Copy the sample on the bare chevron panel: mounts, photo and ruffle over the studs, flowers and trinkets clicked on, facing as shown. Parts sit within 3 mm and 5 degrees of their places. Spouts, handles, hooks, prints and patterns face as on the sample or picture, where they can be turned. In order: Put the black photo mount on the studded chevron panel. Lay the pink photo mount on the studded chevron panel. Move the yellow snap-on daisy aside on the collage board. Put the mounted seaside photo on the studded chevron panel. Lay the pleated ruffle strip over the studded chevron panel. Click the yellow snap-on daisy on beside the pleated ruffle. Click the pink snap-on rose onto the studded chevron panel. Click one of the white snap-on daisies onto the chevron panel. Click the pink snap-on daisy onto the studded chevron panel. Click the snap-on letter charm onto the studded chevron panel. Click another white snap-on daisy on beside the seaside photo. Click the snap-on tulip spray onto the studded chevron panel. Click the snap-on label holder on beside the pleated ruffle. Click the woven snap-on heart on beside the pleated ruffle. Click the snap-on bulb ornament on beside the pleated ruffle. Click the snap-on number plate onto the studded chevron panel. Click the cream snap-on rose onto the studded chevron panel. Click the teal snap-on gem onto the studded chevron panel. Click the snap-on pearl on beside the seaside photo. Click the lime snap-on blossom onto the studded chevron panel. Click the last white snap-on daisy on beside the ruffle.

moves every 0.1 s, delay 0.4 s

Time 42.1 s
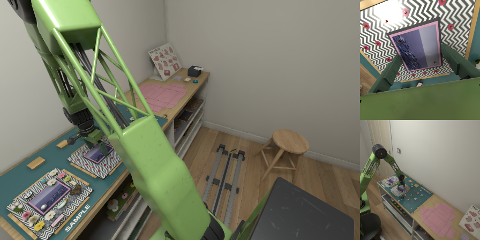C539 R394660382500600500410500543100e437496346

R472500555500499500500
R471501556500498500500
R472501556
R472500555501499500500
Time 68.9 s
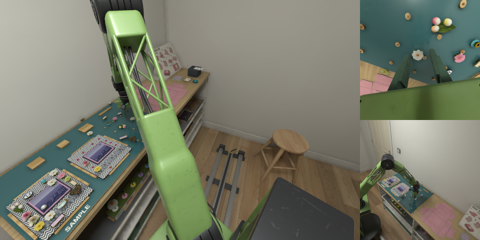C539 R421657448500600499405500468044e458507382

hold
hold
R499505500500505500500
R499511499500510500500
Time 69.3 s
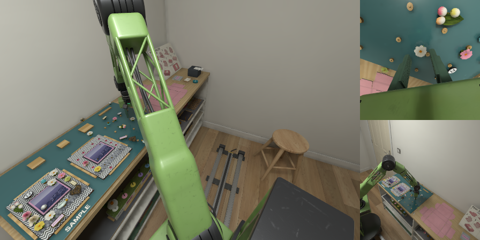C539 R422659450500600500405500469044e459508384

R499515499500508500500
R499514500
R500511500
R500507500
R500503500
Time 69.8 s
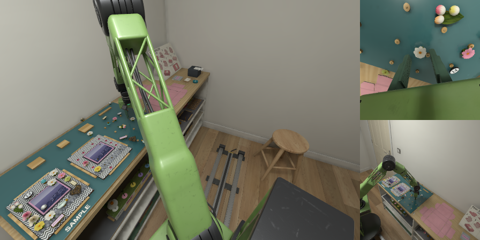C539 R422661450500600500403500476044e458509384

R500501500
hold
R500500500500500500483
R500500500
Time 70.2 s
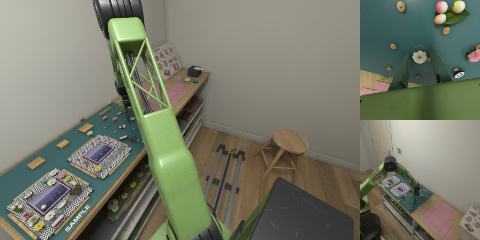C539 R422666450500600500402500478044e456512387

hold
hold
hold
hold
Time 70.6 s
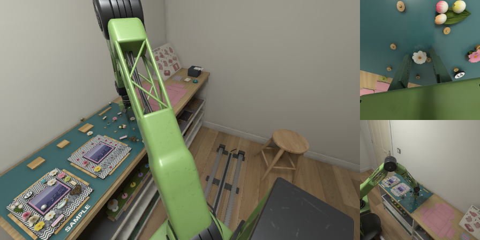C539 R422666450500600500402500478044e456512387

hold
R500494499
R498487497
R491478490500502500500
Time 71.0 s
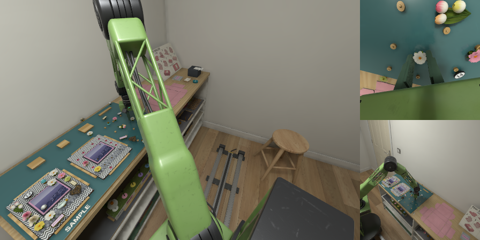C539 R422666450500600500402500478028e456512387

R483474481500505500500
R473479468500508500500
R464490459500511500500
R459498454500512500500
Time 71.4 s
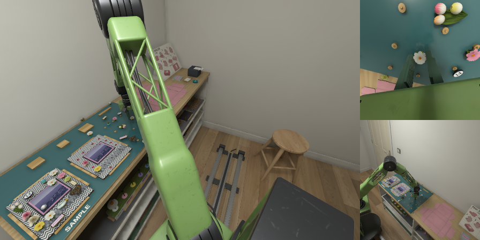C539 R422663450500600500402500478027e457510385

R459499451500512500500
R458500451499512500500
R459501452499512500500
R463504457500511500500
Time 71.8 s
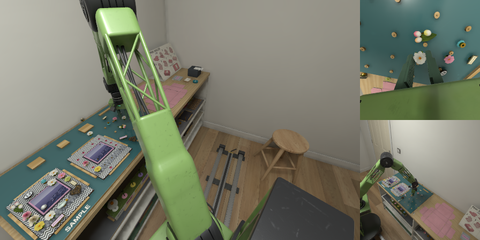C539 R411655437500600500401500489027e453504374

R469507464500509501500
R480509477500506501500
R491508489
R496505496499501500500
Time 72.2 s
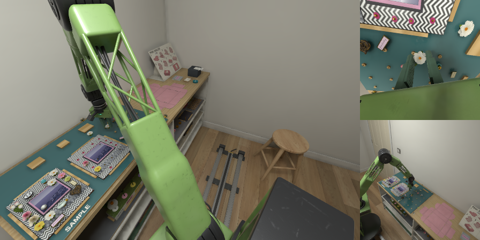C539 R393655417501600500400501507027e442502362

R498503499
hold
hold
hold
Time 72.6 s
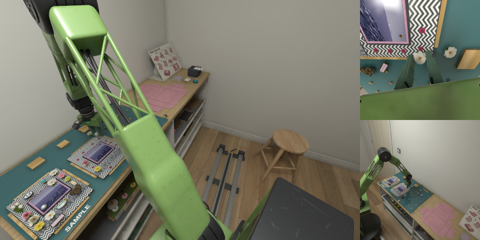C539 R384658406500600501401500517027e435503357

R500504500
R500508500
R500510500
R500509500
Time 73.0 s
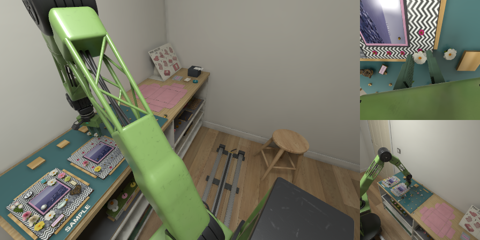C539 R384659405500600500401500517030e434504358

R500509500
R500509500
R500506500
R500504500
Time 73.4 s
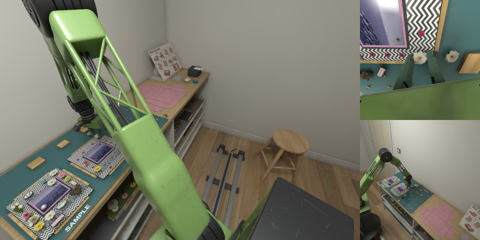C539 R384662405500600500401500517030e433505359

R500502500
R500501500
R500500500
hold
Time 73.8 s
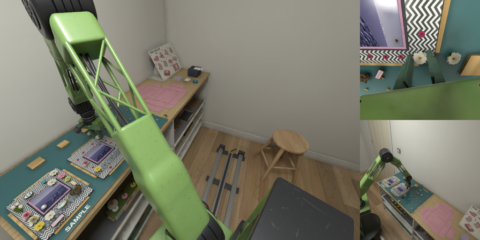C539 R384664405500600500401500517030e432506360

hold
R500500500500500500510
R500500500500500500507
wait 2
R500497500
R500493500
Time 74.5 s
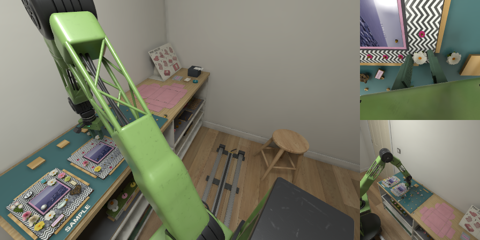C539 R384664405500600500401500517040e432506360

R500487502
R501482507
R504484517500499500504
R506492530
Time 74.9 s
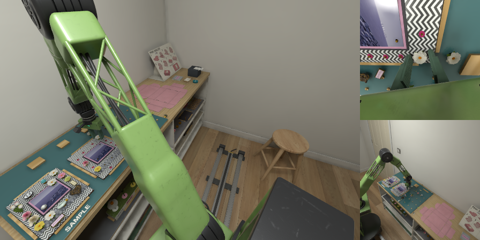C539 R384663405500600500401500517038e432506360

R508499543500498500500
R510501552500497500500
R511500556500497500500
R511500557500497500500
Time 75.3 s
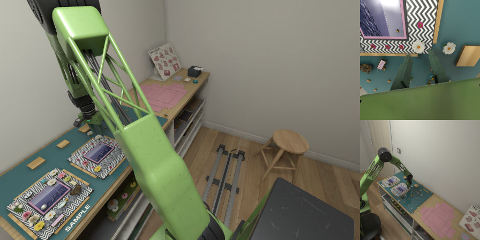C539 R385657411500600500401500516041e436503359

R510501552501497500500
R509501545501497500500
R506502531
R503505518
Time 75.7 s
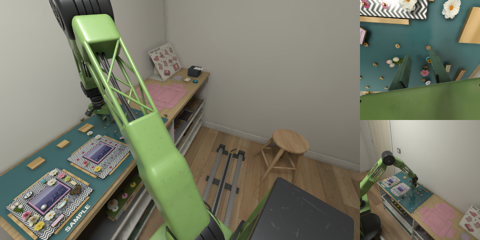C539 R389657433500600499401500512042e439508370

R501505507
R501503503
hold
hold
